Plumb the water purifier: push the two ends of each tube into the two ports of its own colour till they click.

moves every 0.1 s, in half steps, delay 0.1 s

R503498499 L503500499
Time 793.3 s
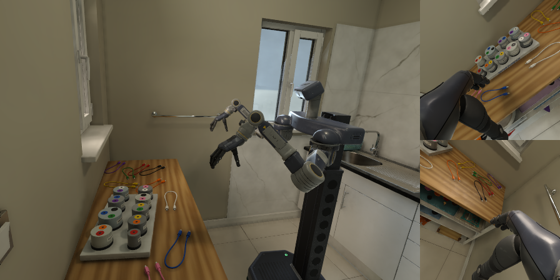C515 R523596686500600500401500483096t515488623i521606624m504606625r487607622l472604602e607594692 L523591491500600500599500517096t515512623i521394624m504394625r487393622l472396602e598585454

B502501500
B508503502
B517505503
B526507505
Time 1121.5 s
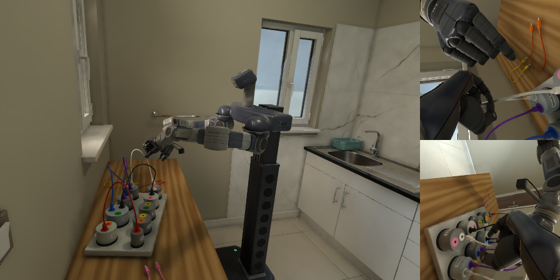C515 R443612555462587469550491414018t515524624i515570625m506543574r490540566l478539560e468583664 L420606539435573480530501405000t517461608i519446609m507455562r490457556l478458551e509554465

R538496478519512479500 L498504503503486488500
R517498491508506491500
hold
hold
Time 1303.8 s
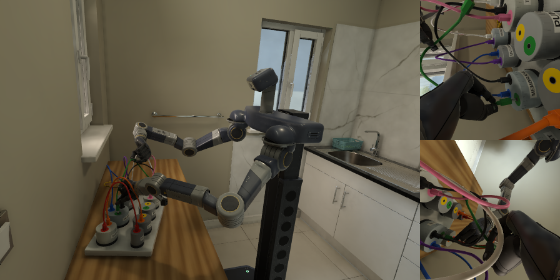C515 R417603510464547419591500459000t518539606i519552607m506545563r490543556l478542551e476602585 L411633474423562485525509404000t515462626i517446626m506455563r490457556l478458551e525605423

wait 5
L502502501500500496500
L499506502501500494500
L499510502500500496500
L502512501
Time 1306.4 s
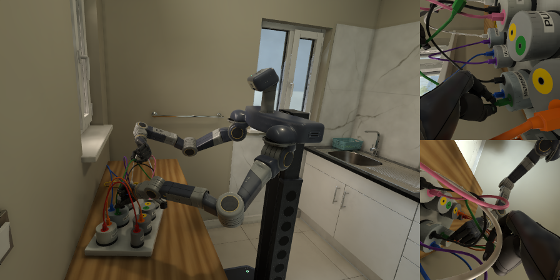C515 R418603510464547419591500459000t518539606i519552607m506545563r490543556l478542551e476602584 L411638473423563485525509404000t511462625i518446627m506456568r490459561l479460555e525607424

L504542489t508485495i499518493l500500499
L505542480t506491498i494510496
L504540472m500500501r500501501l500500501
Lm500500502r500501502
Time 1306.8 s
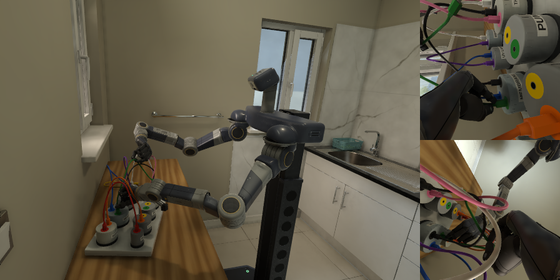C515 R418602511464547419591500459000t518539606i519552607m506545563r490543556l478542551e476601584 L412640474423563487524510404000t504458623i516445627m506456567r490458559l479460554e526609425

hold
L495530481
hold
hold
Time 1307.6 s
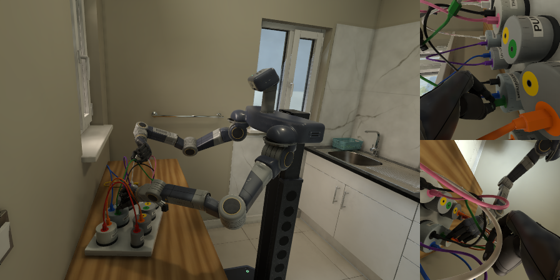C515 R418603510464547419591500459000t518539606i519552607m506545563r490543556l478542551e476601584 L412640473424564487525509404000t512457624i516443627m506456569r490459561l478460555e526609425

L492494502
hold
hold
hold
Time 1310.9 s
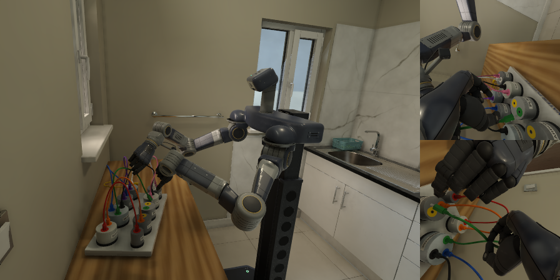C515 R424603480437577488519500402000t518539606i519552607m506545563r490543556l478542551e474600574 L454614479450584521485516402019t515477624i515430625m506457574r490460566l478460559e537597410

hold
hold
hold
hold
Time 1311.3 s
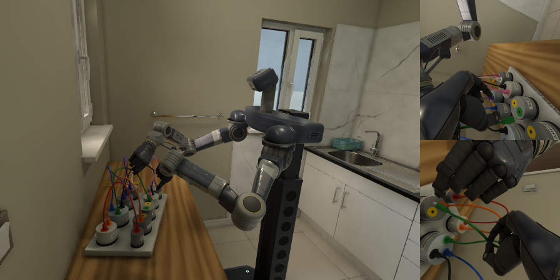C515 R424603480437576487519500402000t518539606i519552607m506545563r490543556l478542551e474600574 L454614479450584521485516402019t515477624i515430625m506457574r490460566l478460559e537597410

hold
R503498502
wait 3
L490504501490494501500t500504500i500496500
L478512501482484503500
L468518503475478504500e475460499
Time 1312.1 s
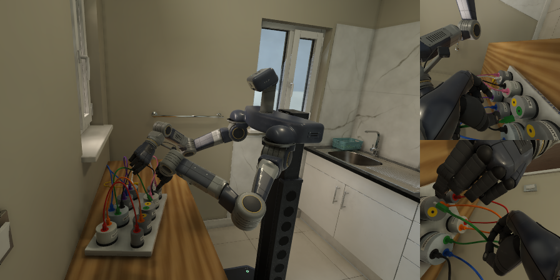C515 R424603480437576487519500402000t518539606i519552607m506545563r490543556l478542551e474600574 L453614479449584518487513402019t515477624i515429625m506457574r490460566l478460559e536596410

L464522502470476504500
L463522500476480505500
L469522498486488504500
L472522496495494501500
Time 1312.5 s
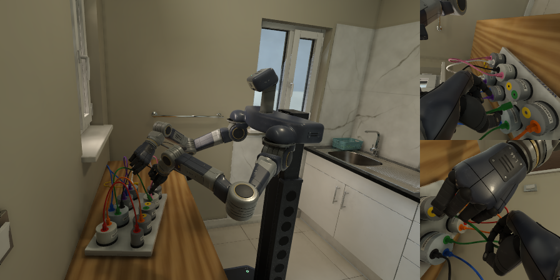C515 R424603481437576487519500402000t518539606i519552607m506545563r490543556l478542551e474600574 L445619478446584494503494400024t515480624i515426625m506457574r490460566l478460559e531589410

L477522496
L487514499
L497504501499500502500
hold
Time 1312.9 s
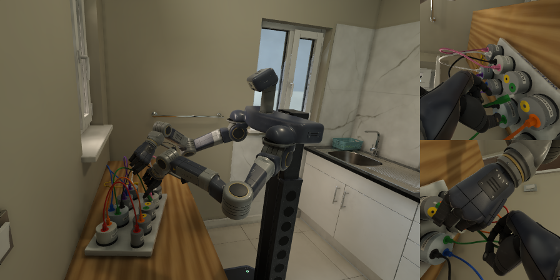C515 R424603480437577487519500402000t518539606i519552607m506545563r490543556l478542551e474600574 L440624477446584490505492400024t515481624i515426625m506457574r490460566l478460559e528590413

hold
L504496500t500496500i500503500
Lt500495500i500504500
L503496499
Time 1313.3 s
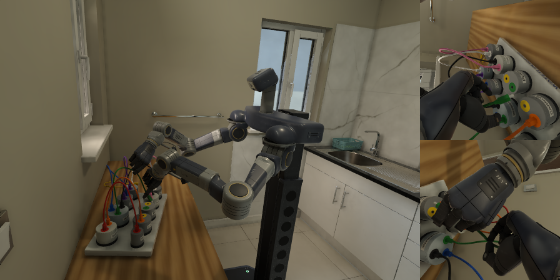C515 R424603481437576487519500402000t518539606i519552607m506545563r490543556l478542551e474600574 L440624477445583490505491401024t515480624i515426625m506457574r490460566l478460559e528590412

Lt500496500i500504500
Lt500497500i500504500
Lt500497500
Lt500497500i500504500
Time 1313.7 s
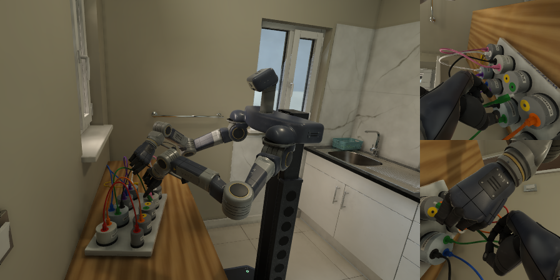C515 R424603481437576487519500402000t518539606i519552607m506545563r490543556l478542551e474600574 L440623477445583490505491401016t515475624i515431625m506457574r490460566l478460559e528590412

Lt500497500i500504500
Lt500497500
Lt500496500i500504500
Li500504500
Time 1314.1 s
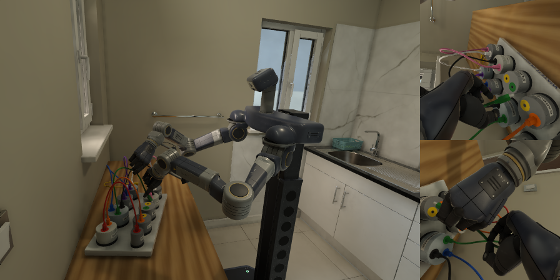C515 R424603481437576487519500402000t518539606i519552607m506545563r490543556l478542551e474600574 L440623477445583490505491401011t515471624i516435625m506457574r490460566l478460559e528590412

Lt500497500i500504500
Lt500496500i500504500
Li500504500
Lt499496500i500504500
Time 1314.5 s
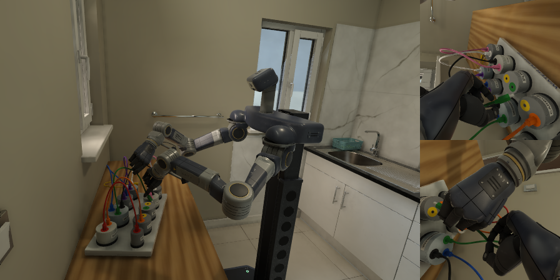C515 R424603481437576487519500402000t518539606i519552607m506545563r490543556l478542551e474600574 L440623477445583490505491401004t515468624i516440625m506457574r490460566l478460559e528590412

Lt499496500i500505500
Lt500496500i501505500
Lt500496500i500505500
Lt500495500i501505500
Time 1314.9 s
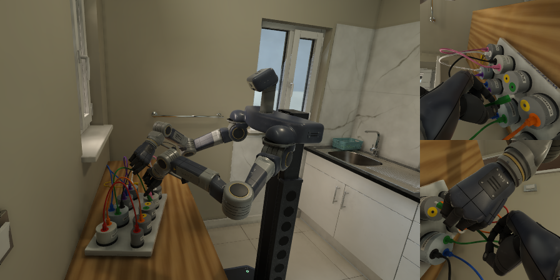C515 R424603481437576487519500402000t518539606i519552607m506545563r490543556l478542551e474600574 L440623477445583490505491401000t515463625i516445626m506457574r490460566l478460559e528590412

Lt500494500i501506499
Ri506476480 Lt500493499i501507498
Lt500491499i500504499
Lt500493499i501505499
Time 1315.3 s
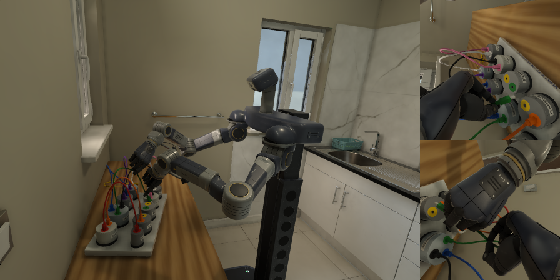C515 R424603480437576487519500402000t518539607i519552608m506545563r490543556l478542551e474600574 L440623477445583490505491401000t515463626i516446626m506457574r490460566l478460559e528590412

Rt504522483i505480483m500500501r500499501l500500501 Lt501489496i502511496m500500498r500500499l501500499
Rt502509493i502494493m500499505r500498504l500500503 Lt502486494i503517494m500500497r500500497l501500497
Rt500492499i499511499m500499509r500498508l501498506
Rt499487501i497516500m500499509r500498508l501498507 Lt501486495m500500497r500500497
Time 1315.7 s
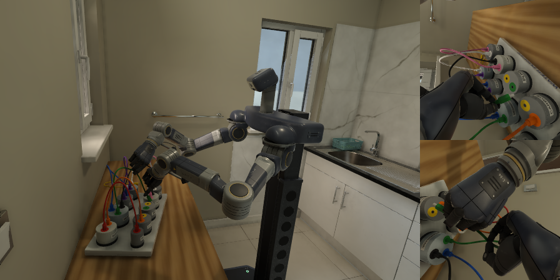C515 R424603481437576487519500402000t518538607i520552608m506545564r490542557l478542552e474600574 L440623477445583490505491401000t515461625i516445626m506456573r490460565l479460558e528590412

Rt498484502i496517501m500500507 Lm500500497r500500497l500500498
Rt499490502i497510501r500499503l500499503 Lm500500497l500500498
Rt499498499i499502500 Lm500500497r500500497l500499498
Rt500501499r500500501 Lm500500497r500500497l500499498
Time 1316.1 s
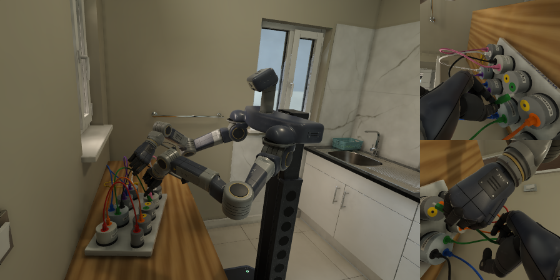C515 R424603481437576487519500402018t517524607i517570608m506544574r490540565l479539559e474600574 L440623477446583490505491401000t515462625i516446626m506456569r490460561l479460555e528590412

R511490504i500498500 Lm500500497l500499498
R524474507 Lm500500497r500499498l500499498
R525466521 Lm500500497l500499498
R518466540 Lr499499499
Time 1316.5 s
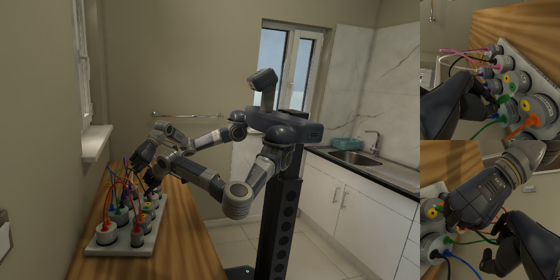C515 R427601481437576487519500402016t517525606i517568608m507544574r490540566l478539560e474599574 L440623477446583490505491401000t515462625i516446626m506456566r491460558l478459553e528590412

R507478560 L506500506501504505500m500499498r499499499
R496494571499500502500 L507504511504512516500
R505514567498496508500 L512510516507520527500r500499499e536546493
R530534556495492516500 L515512518512526535500r500499499
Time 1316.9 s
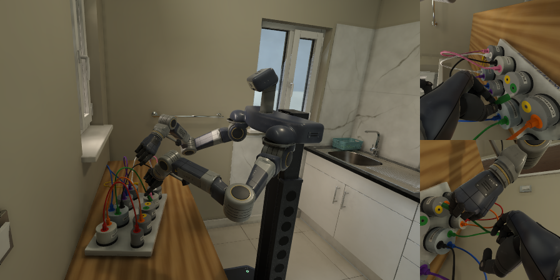C515 R428596492436576487519500402016t517525606i517568608m507544574r490540566l478539560e475600582 L441624478441580494502493400000t515462625i516446626m506456563r490459557l478458551e530593412

R552546542493490524500e558574559 L515512518512530539500
R562550529494488527500 L514512520513530542500r500498499
R566552522494486527500 L509516521512528539500
R566552517492486526500 L498520520511526534500
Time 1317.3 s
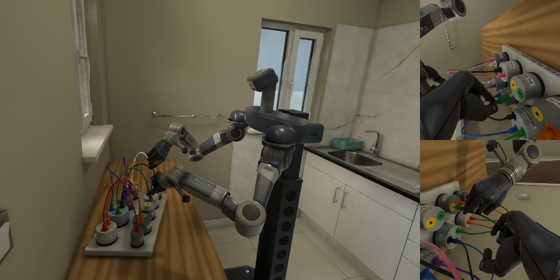C515 R439606502425562478528499404016t517525606i517568608m507544574r490540566l478539560e492620596 L443626484420557518479501402000t515462625i516446626m506455563r490457556l478458551e543612415

R558546515493490524500 L482524520507518525500
R546538513493492519500 L468524519502510513500
R530522508496494511500 L474518513
L488506505
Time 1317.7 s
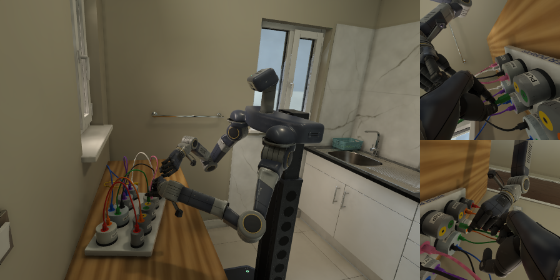C515 R450615505418548469535499406016t517525606i517568608m507544574r490540566l478539560e512633598 L438631488415544529468501405000t515462625i516446626m506455563r490457556l478458551e541618422

R504502500
L503498499
R502500501
hold
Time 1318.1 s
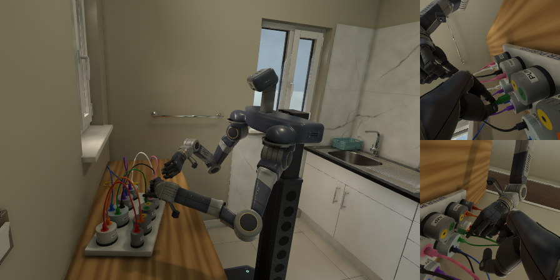C515 R450615505418547468536500407016t517525606i517568608m507544574r490540566l478539560e512633598 L437631488415544529468501405000t515462625i516446626m506455563r490457556l478458551e540618422

L502500501
L503504499492500502500
L504510498485500505500e499488490
L505512499487500506500
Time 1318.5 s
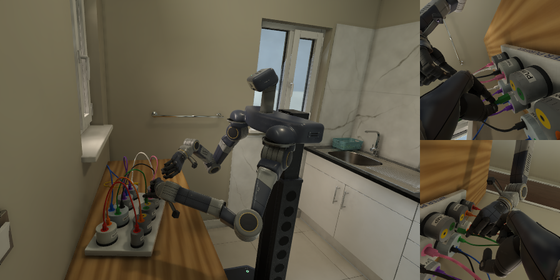C515 R450615505418547468536500407016t517525606i517568608m507544574r490540566l478539560e512633598 L437632488415544527468497405000t515462625i516446626m506455563r490457556l478458551e540618421

L505512499491500504500
hold
hold
hold
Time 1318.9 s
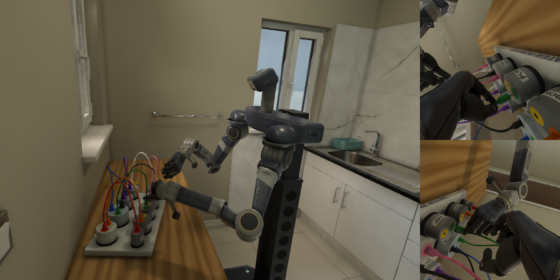C515 R450615505418547468536500407016t517525606i517568608m507544574r490540566l478539560e512633598 L438634487414544525468491406000t515462625i516446626m506455563r490457556l478458551e541617420

L500504500
L500510500
L502514501
L502512501
L502510501t501484495i503516494
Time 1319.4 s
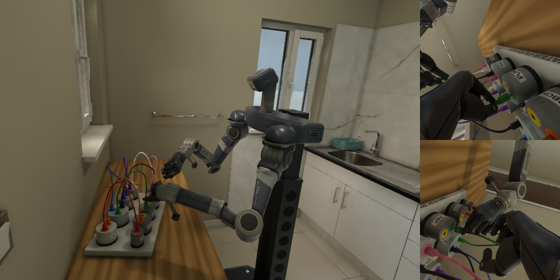C515 R450615505418547468536500407016t517525606i517568608m507544574r490540566l478539560e512633598 L437636487414544525468491406000t515462625i516446626m506455563r490457556l478458551e541618421

Lt501481494i503518493
Lt502479493i504520492
L502508501498500499500t502477491i504523490
Lt503475490i505526489
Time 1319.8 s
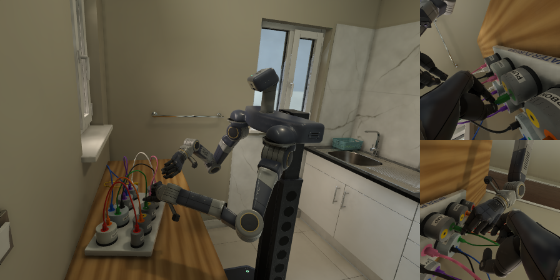C515 R450615505418547468536500407016t517525606i517568608m507544574r490540566l478539560e512633598 L437636487413543525468491406000t515461625i516446626m506455563r490457556l478458551e541618421

Lt503473489i506528488
L503508499
L504514498i505527488
L504520498
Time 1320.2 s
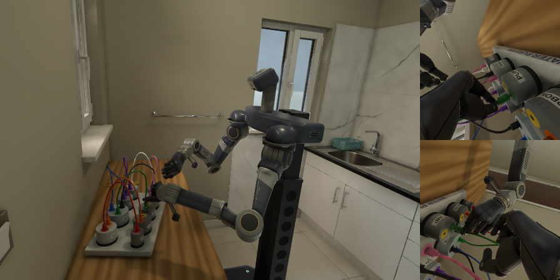C515 R450615505418547468536500407016t517525606i517568608m507544574r490540566l478539560e512633598 L437636487413543525468491406000t515461626i516447626m506455563r490457556l478458551e541618421

L504524498
L504526498
L503526499
hold
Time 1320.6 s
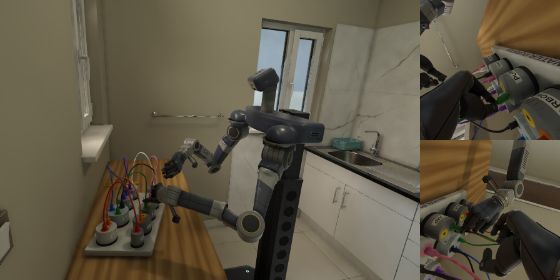C515 R451615505418547468536500407016t517525606i517568608m507544574r490540566l478539560e512633598 L438637487413542525469491405000t515462626i516447626m506455563r490457556l478458551e542620422

hold
L502534501
L502544501
L501548498
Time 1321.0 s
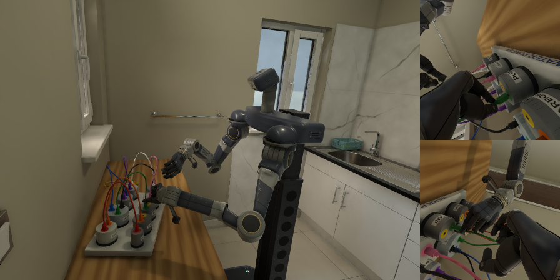C515 R451615505418547468536500407016t517525606i517568608m507544574r490540566l478539560e512633598 L437638486412541525469491405000t514461626i516447626m506455563r490457556l478458551e543620422

L499546495
L496538484
L492538477e498498499
L492538477
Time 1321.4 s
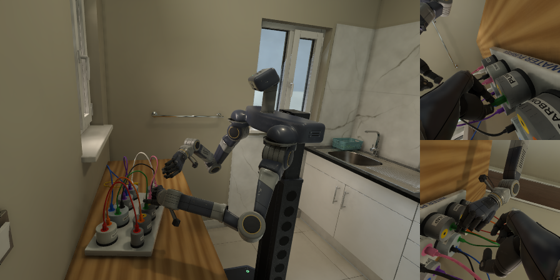C515 R451615505418547468536500407016t517525606i517568608m507544574r490540566l478539560e512633598 L438640487413541526468491406000t506459624i516445626m506455563r490457556l478458551e543622424

Lt511476490
hold
hold
L494526487
L497514494
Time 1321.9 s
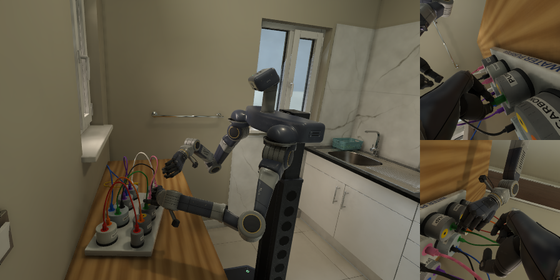C515 R451615506418547468536500407016t517525606i517568608m507544574r490540566l478539560e512633598 L438640487413541527467492406000t506457623i516444627m506455563r490457556l478458551e543621423

L498504499
L501494503
L502494501
L503496499
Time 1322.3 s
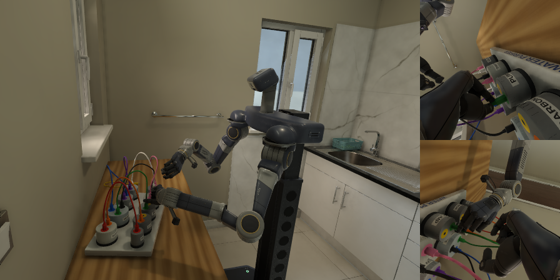C515 R450615505418547468536500407016t517525606i517568608m507544574r490540566l478539560e512633598 L438640487414544525468491406000t508458624i516446626m506455563r490457556l478458551e542620422

hold
hold
hold
Re483480525 L503498499
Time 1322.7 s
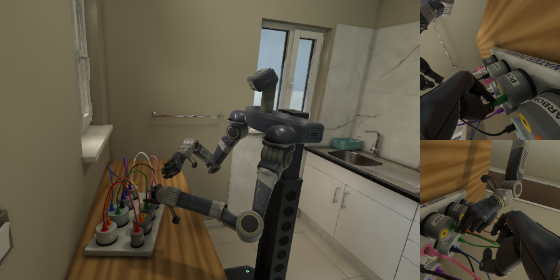C515 R450615505418547468536500407016t517525606i517568608m507544574r490540566l478539560e512633598 L438639487414544525468491406000t508458624i517446626m506455563r490457556l478458551e542620422

Re468458548
R502498501499500502500e464446555
Re464442551
Re463438548
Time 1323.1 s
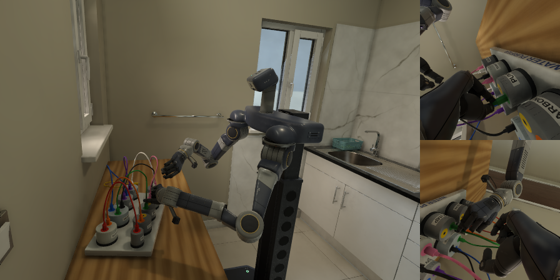C515 R450615505418547468536500407016t517525606i517568608m507544574r490540566l478539560e507626606 L438639487414544525468491406000t508458624i517446626m506455563r490457556l478458551e542620422

R503500499e462432543
Re465428537
Re466428531
Re469428526
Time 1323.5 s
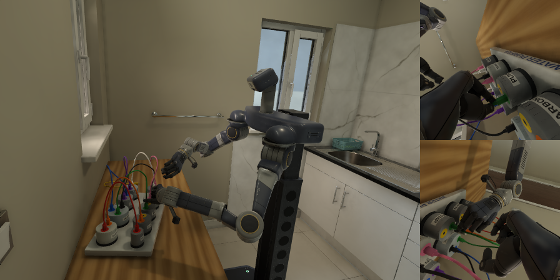C515 R450615505417547468536500407016t517525606i517568608m507544574r490540566l478539560e497608618 L438639487414544525468491406000t509457623i517446626m506455563r490457556l478458551e542620422

Re472430521
Re481450510
hold
hold
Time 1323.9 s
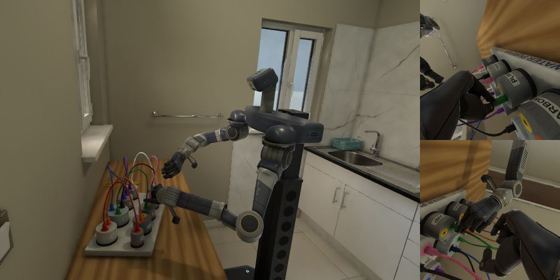C515 R450615505417547468536500407016t517525606i517568608m507544574r490540566l478539560e494598621 L438639488414544525468491406000t509457623i517446626m506455563r490457556l478458551e542620422

hold
Rt500501500i500498500 Lt508481492i504525489
Rt501509497i502491496m500500498r500500498l501500499 Lt507494497i501510495m500501504r500500503l500500501
Rt500502500i500498500m500499500r500501500l501500500 Lt506512501i498489500m500502508r500504506l501502506
Rt501510497i502491496m500500498r500500498l500500498 Lt506519501i498484499m500501507r500503509l501502507
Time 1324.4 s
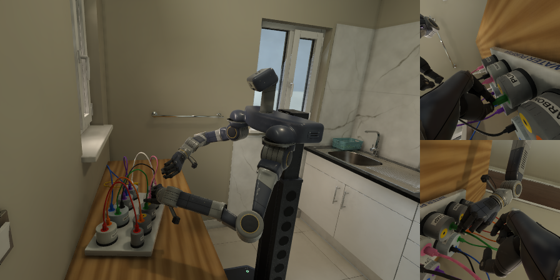C515 R450615505418547468536500407013t517527606i518566607m507544574r490540566l479539559e494598621 L438639487414544525468491406000t509457623i517446626m506456563r490457556l478458551e542620422

Rt500498501i499503502m500500501r500500501l500500501 Lt506519501i499483499
Rt500498501 Lt502512500i499490499m500500502r500500504l500501504
Lt500504500i500497500m500500502r500500502l500500502
Lm500500502
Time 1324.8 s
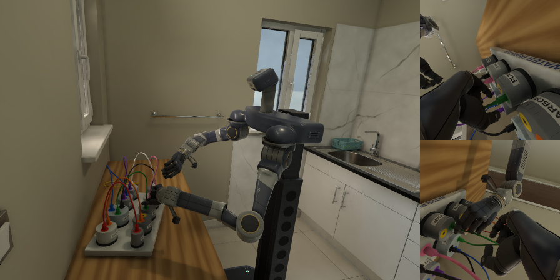C515 R450615505418547468536500407008t518531605i518563607m507544573r490540566l479539559e494598621 L438639487414544525468491406019t516477624i515430625m506457571r490460565l479461559e542620422

R502486501503504495500 L507498500m500500502
R501456498506510485500 L519492495m500500502
R499428502508518474500 L533488491
R497410512509524464500 L544486488m500499501e535502483
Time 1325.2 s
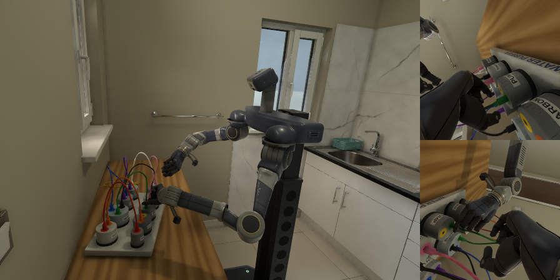C515 R450611505419552472533500405011t518529606i517565607m507544574r490540566l479539560e490594619 L439639487414544525468490406018t515477624i515429625m506457573r490460566l479460560e544620421

R493416535510528459500 L551484488e542502483
R486446568509530461500 L555482485e547504486
R480474595504528465500 L559484486e550506489
R478488607501526470500 L560484488e552506490
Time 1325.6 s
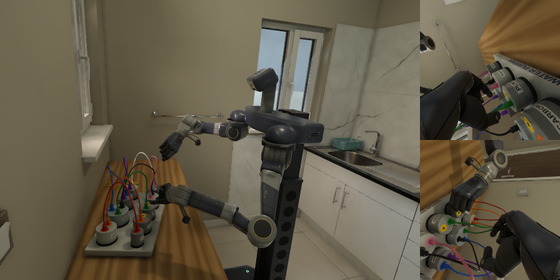C515 R448596513433574491513500401011t518529606i517565607m507544574r490540566l479539560e485577618 L449635484413543525468491406019t515477624i515429625m506456574r490460566l479460560e553621418

R476492606500526472500 L558484487e551506492
R475494603500528472500 L557486482501502498500e549504496
R478494603499528474500 L558490480502504497500e549502498
R478492603499526478500 L558492480500504496500e549502498
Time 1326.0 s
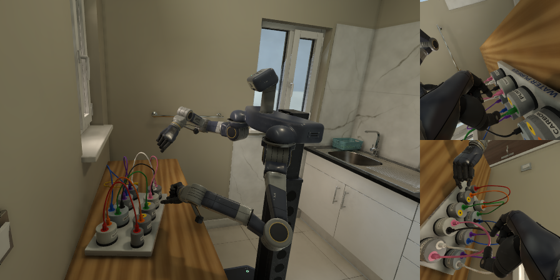C515 R444595537451587502493498400011t518529606i517565607m507544574r490540566l479539560e495576629 L462632480414544525468491406019t515477624i515430625m506456574r490460566l479460560e565622416

R477494604498526480500 L559494481500504496500e548500500
R477494604498528480500 L559496478501506494500
R479494605498526483500 L557496477501508494500
R479494605496526486500e538500522 L557498477501508494500
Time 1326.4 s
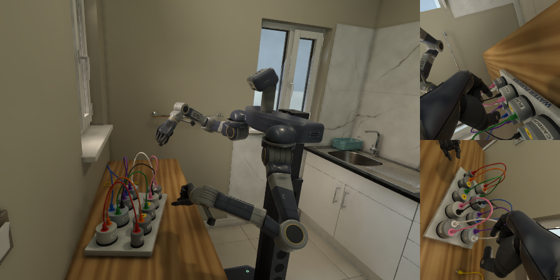C515 R440594560466594508472499404011t518529606i517565607m507544574r490540566l479539560e505577636 L475631476416547528464493407019t515477624i515430625m506456574r490460566l479460560e576623417

R480494604495528488500e537498519 L557498477501506494500
R480492604497528489500e530494515 L558498476501506494500
R480494604498526492500e529490514 L559498478501508494500
R480496604499526495500 L557500477502508492500
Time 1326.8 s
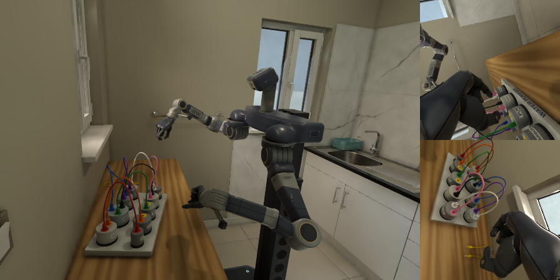C515 R435593586479597511451499413011t518529606i517565607m507544574r490540566l479539560e515576641 L489631470420550534459495409019t515477624i515430625m506456574r490460566l479460560e589622418

R480492604499526497500 L557498477501506494500
R480494604501526498500 L554498478501506494500e541486505
R481496597501526498500 L548498481501506494500e533484503
R484494583500522500500 L538500485500506496500e524488502
